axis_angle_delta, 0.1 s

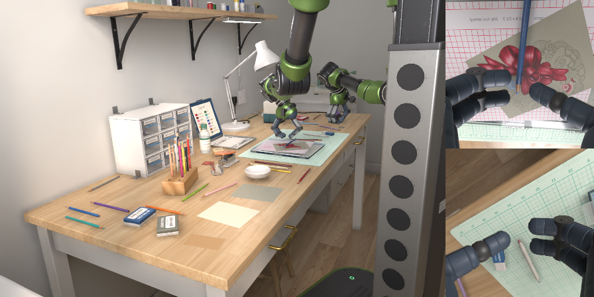R 380 -360 820, 0 0 -100, 9 100 0, 17, tips 0 -18 129, 12 17 130, -12 17 130. L 473 -122 789, 0 0 -100, -95 -31 0, 17, tips 0 18 129, 12 -16 130, -12 -16 130. Base. Camera -493 996 1188, 75 -60 -28, -63 -77 -6

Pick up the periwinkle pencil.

right position: 0.0 0.0 0.0; gripper: 1.7; thumb: 0.0 0.0 0.0; index: 0.0 0.0 0.0; middle: 0.0 0.0 0.0
left position: 0.0 0.0 -0.2; rotation: -0.42 -0.39 0.82 0.1; gripper: 1.7; thumb: 0.0 0.0 0.1; index: 0.0 0.0 0.0; middle: 0.0 0.0 0.0
base: 0.0 0.0 0.0
